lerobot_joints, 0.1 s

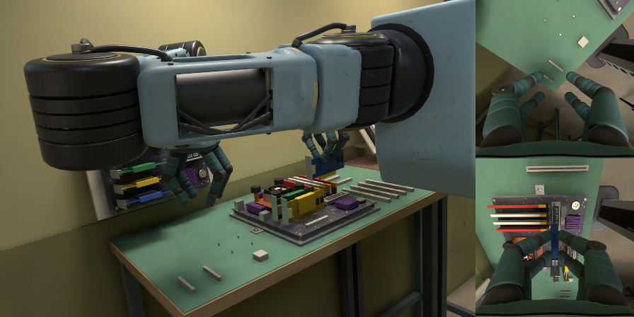R joints 102 31 -95 114 -81 87 82, 389 -58 143, 1 -1 -100, -100 0 -1, 5, tips 18 -10 129, 19 11 130, -19 11 131, -19 -10 131. L joints 98 85 -88 133 -83 97 -93, 346 300 151, 0 0 -100, -79 -62 0, 33, tips 19 24 131, 19 -24 131, -19 -24 131, -19 24 131. Torso joints 687. Base. Camera -227 592 350, 82 -54 -22, -57 -82 -11
{"right_j1.pos": 102.2, "right_j2.pos": 31.2, "right_j3.pos": -95.2, "right_j4.pos": 113.8, "right_j5.pos": -80.6, "right_j6.pos": 87.2, "right_j7.pos": 81.9, "right_grip.pos": 4, "right_thumb_x.pos": 18.5, "right_thumb_y.pos": -10.5, "right_thumb_z.pos": 129.3, "right_index_x.pos": 18.6, "right_index_y.pos": 10.7, "right_index_z.pos": 130.0, "right_middle_x.pos": -18.6, "right_middle_y.pos": 10.6, "right_middle_z.pos": 130.8, "right_ring_x.pos": -18.6, "right_ring_y.pos": -10.5, "right_ring_z.pos": 130.7, "left_j1.pos": 97.9, "left_j2.pos": 84.6, "left_j3.pos": -88.1, "left_j4.pos": 132.8, "left_j5.pos": -82.9, "left_j6.pos": 96.8, "left_j7.pos": -93.2, "left_grip.pos": 29, "left_thumb_x.pos": 18.6, "left_thumb_y.pos": 24.4, "left_thumb_z.pos": 131.0, "left_index_x.pos": 18.6, "left_index_y.pos": -24.5, "left_index_z.pos": 130.9, "left_middle_x.pos": -18.6, "left_middle_y.pos": -24.2, "left_middle_z.pos": 131.2, "left_ring_x.pos": -18.6, "left_ring_y.pos": 24.4, "left_ring_z.pos": 131.2, "t1.pos": 686.8, "forward.pos": 0.0, "left.pos": 0.0, "turn_left.pos": 0.0}

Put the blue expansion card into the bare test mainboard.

{"right_j1.pos": 102.0, "right_j2.pos": 19.2, "right_j3.pos": -93.8, "right_j4.pos": 112.5, "right_j5.pos": -79.7, "right_j6.pos": 85.8, "right_j7.pos": 92.5, "right_grip.pos": 0, "right_thumb_x.pos": 18.5, "right_thumb_y.pos": 16.0, "right_thumb_z.pos": 113.7, "right_index_x.pos": 18.6, "right_index_y.pos": -27.7, "right_index_z.pos": 100.4, "right_middle_x.pos": -18.6, "right_middle_y.pos": -29.7, "right_middle_z.pos": 98.0, "right_ring_x.pos": -18.6, "right_ring_y.pos": 30.4, "right_ring_z.pos": 98.0, "left_j1.pos": 97.9, "left_j2.pos": 84.6, "left_j3.pos": -88.1, "left_j4.pos": 132.8, "left_j5.pos": -82.9, "left_j6.pos": 96.7, "left_j7.pos": -93.3, "left_grip.pos": 29, "left_thumb_x.pos": 19.2, "left_thumb_y.pos": 24.7, "left_thumb_z.pos": 131.4, "left_index_x.pos": 18.6, "left_index_y.pos": -24.3, "left_index_z.pos": 130.9, "left_middle_x.pos": -18.6, "left_middle_y.pos": -23.8, "left_middle_z.pos": 131.2, "left_ring_x.pos": -18.6, "left_ring_y.pos": 24.2, "left_ring_z.pos": 131.2, "t1.pos": 686.8, "forward.pos": 0.0, "left.pos": 0.1, "turn_left.pos": 0.0}
